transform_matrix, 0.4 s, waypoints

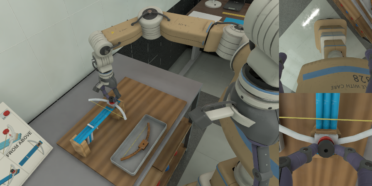R 442 -483 153, 0 0 -100, 65 -76 0, 21, tips 0 -18 145, 0 19 146. L 276 68 517, 0 0 -100, 0 -100 0, 126, tips 0 75 146, 0 -74 147. Base. Camera 456 199 848, -15 -69 -71, -96 27 -5
right matrix: 0.757 0.653 0.001 0.442 0.653 -0.757 -0.002 -0.483 -0.001 0.002 -1.000 0.153; gripper: 0.021; thumb: 0.000 -0.018 0.145; index: 0.000 0.019 0.146
left matrix: 1.000 0.000 -0.002 0.276 0.000 -1.000 0.001 0.068 -0.002 -0.001 -1.000 0.517; gripper: 0.126; thumb: 0.000 0.075 0.146; index: 0.000 -0.074 0.147
base: 0.000 0.000 0.000

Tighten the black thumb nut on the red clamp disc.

right matrix: 0.873 0.487 -0.002 0.442 0.487 -0.873 -0.001 -0.483 -0.002 0.000 -1.000 0.154; gripper: 0.028; thumb: 0.000 -0.023 0.146; index: 0.000 0.023 0.146
left matrix: 1.000 0.000 -0.001 0.276 0.000 -1.000 0.001 0.068 -0.001 -0.001 -1.000 0.517
